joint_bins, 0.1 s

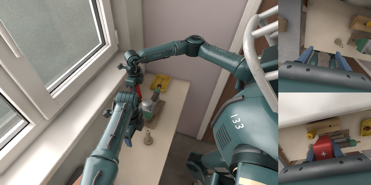R joints 91 24 -90 73 -89 90 -139, 553 -122 219, 0 1 -100, 14 -99 -1, 42. L joints 104 36 -101 109 100 -84 78, 418 117 244, 0 0 -100, 11 -99 0, 74. Torso joints 384. Base. Camera 203 372 817, 39 -59 -71, -87 -50 -7

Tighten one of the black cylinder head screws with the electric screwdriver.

128 130 128 132 128 128 130 74 128 128 128 128 128 128 128 172 128 128 128 128
